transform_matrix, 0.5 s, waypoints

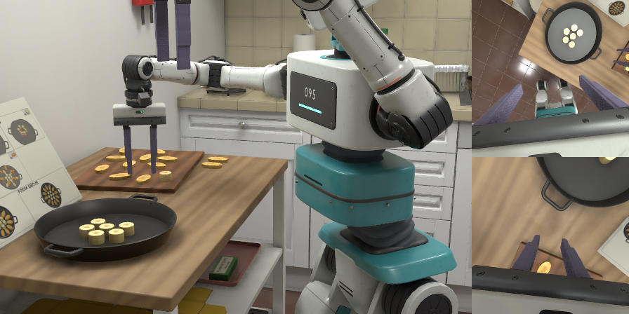R 427 -381 87, 1 0 -100, 97 -23 1, 48. L 440 -19 405, 0 0 -100, 0 -100 0, 128. Base. Camera 804 1228 556, -36 -90 -26, -93 37 -1
right matrix: 0.233 0.972 0.009 0.427 0.972 -0.233 0.001 -0.381 0.004 0.009 -1.000 0.087; gripper: 0.048
left matrix: 1.000 0.000 -0.001 0.440 0.000 -1.000 -0.001 -0.019 -0.001 0.001 -1.000 0.405; gripper: 0.128
base: 0.000 0.000 0.000

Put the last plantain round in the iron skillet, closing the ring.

right matrix: 0.268 0.963 0.003 0.335 0.963 -0.268 0.000 -0.488 0.001 0.003 -1.000 0.074
left matrix: 1.000 0.000 0.000 0.440 0.000 -1.000 0.000 -0.019 0.000 0.000 -1.000 0.405
